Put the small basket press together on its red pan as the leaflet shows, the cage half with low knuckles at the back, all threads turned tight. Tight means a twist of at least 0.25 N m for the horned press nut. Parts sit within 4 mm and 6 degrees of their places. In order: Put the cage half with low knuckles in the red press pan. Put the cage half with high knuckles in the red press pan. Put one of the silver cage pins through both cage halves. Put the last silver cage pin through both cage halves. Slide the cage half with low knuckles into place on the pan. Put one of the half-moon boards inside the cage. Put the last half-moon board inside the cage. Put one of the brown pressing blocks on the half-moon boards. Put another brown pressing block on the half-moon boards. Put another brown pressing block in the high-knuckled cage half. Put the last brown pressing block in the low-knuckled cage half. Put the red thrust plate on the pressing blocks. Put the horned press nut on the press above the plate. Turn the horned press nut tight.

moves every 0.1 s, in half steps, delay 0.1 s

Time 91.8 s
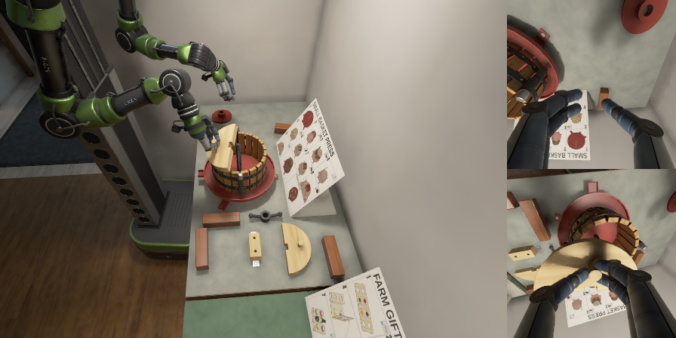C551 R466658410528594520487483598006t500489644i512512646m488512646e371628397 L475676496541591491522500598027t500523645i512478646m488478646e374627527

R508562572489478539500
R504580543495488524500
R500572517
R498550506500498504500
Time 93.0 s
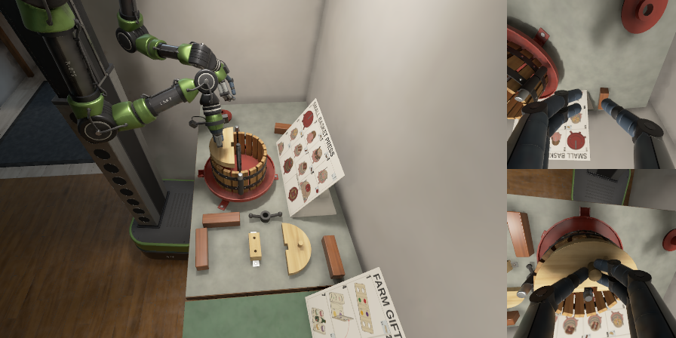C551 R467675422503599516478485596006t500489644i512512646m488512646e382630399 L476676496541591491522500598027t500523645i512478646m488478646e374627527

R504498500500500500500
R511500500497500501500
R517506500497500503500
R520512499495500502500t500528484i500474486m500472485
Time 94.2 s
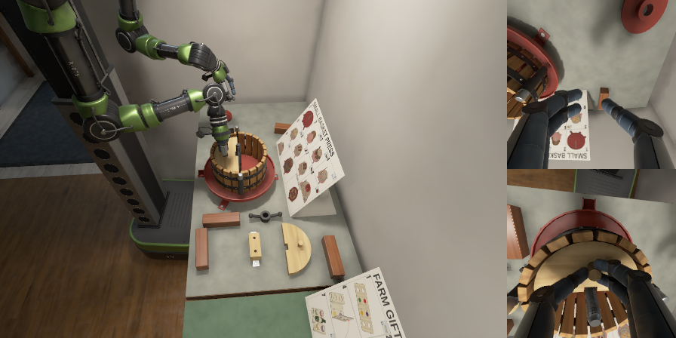C551 R471692421502599513478488597006t500489644i512512646m488512646e385631400 L475676496541591491522500598027t500523645i512478646m488478646e374627527

R497570501
R497564501
R498550499
R498536499
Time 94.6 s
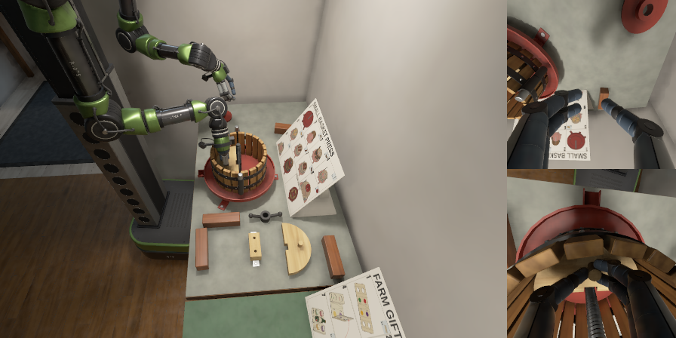C551 R471703421502599513478488597006t500489644i512512646m488512646e387631401 L476676496541591491522500598027t500523645i512478646m488478646e374627527

R500524500
R500518500
hold
hold
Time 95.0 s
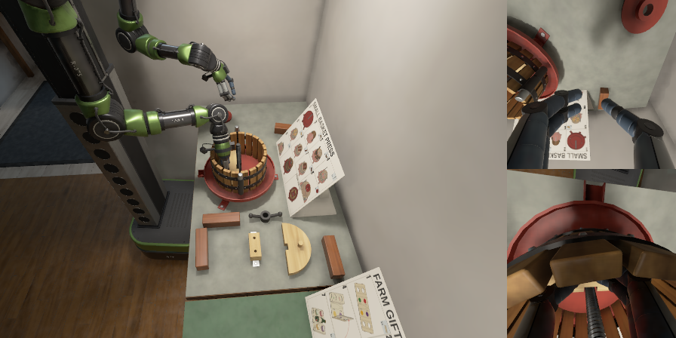C551 R471708421502599513478488597006t500489644i512512646m488512646e388631401 L476676496541591491522500598027t500523645i512478646m488478646e374627527

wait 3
R496500499
hold
hold
R498502499t500522489i500480490m500478489
Rt500508497i500493497m500492497
Rt500499500i500501500m500501500
Rt500498500i500502500m500502500
Rt500497500i500503500m500503500
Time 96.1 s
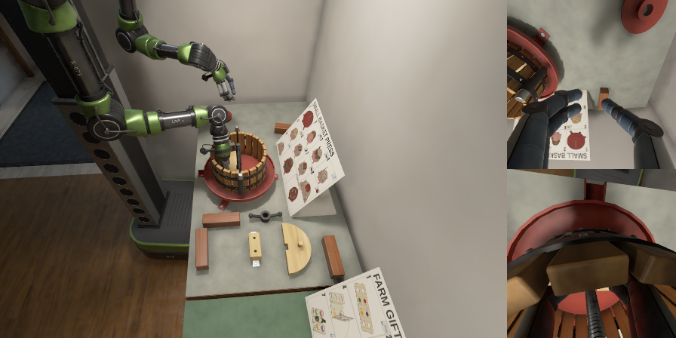C551 R471708421502599513478488597010t500487645i512514646m488514647e388631401 L475676496541591491522500598027t500523645i512478646m488478646e374627527

Rt500496500i500504500m500504500
Rt500492500i500507500m500506500
Ri500508500m500506499
Ri500504501m500504500
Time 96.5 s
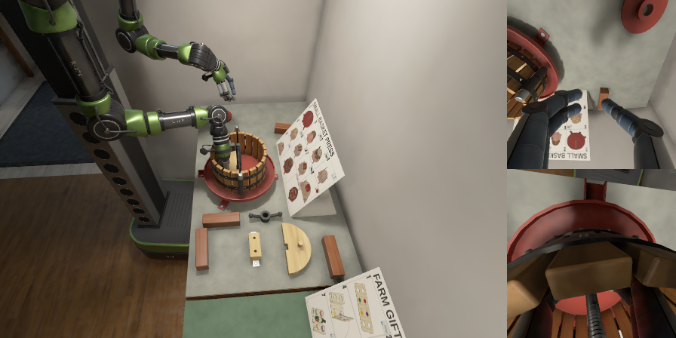C551 R471709421502599513478488597020t500481645i512518646m488519647e388631401 L476676496541591491522500598027t500523645i512478646m488478646e374627527

Rm500501500
hold
Ri500499500
R498498499
R498490499t500500501
R498478499
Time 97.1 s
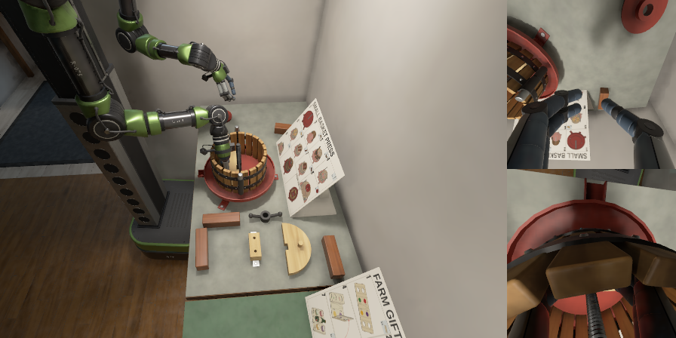C551 R471708421502599513478488597026t500478645i512521647m488521646e387631401 L476676496541591491522500598027t500523645i512478646m488478646e374627527

R497452501
R497428501
R497404501
R498392495501502498500
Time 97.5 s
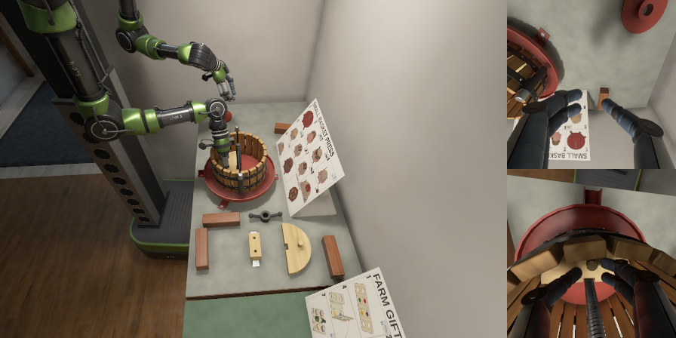C551 R471697421502599513478488597026t500478646i512521647m488521646e385631400 L476676496541591491522500598027t500523645i512478646m488478646e374627527

R495402474500510485500
R490424449497518469500
R486456423496528455500
R484476405496534451500
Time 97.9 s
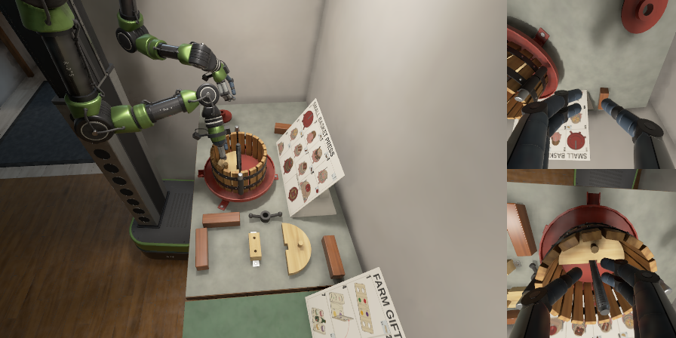C551 R470683414518598511485491599026t500478646i512521647m488521646e376629397 L476676496541591491522500598027t500523645i512478646m488478646e374627527

R483484392495540459500
R484482384495544470500
R487478383491548479500
R487478383489550480500
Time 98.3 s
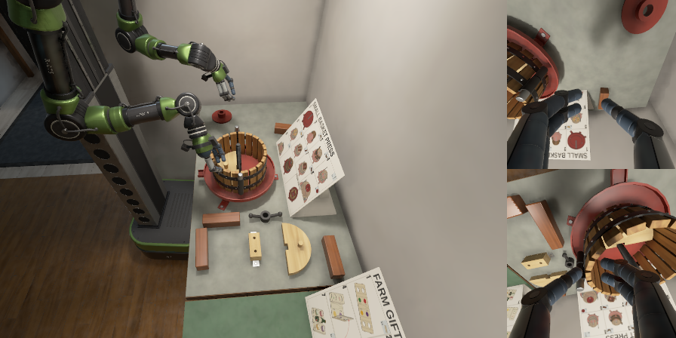C551 R468680394540592501509495599026t500478646i512521647m488521646e362626398 L475676496541591491522500598027t500523645i512478646m488478646e374627527

R488480390486548477500
R488486400484542474500
R489490425488530476500
R492494449492520482500
